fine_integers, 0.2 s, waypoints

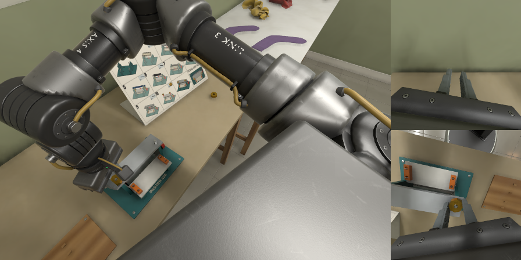R 372 35 925, 1 0 -100, -68 73 0, 29. L 616 422 990, 81 7 -58, 9 -100 0, 21. Base. Camera 109 -43 1390, 47 -35 -81, -59 -80 0
37180,3486,92451,-11440,29201,-40,2897,61589,42191,98998,-27483,-1176,-14262,2088,0,0,0

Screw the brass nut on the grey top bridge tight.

37184,3508,92443,-11498,29141,-19,4343,61585,42164,99015,-27483,-1175,-14261,2088,21,0,-13
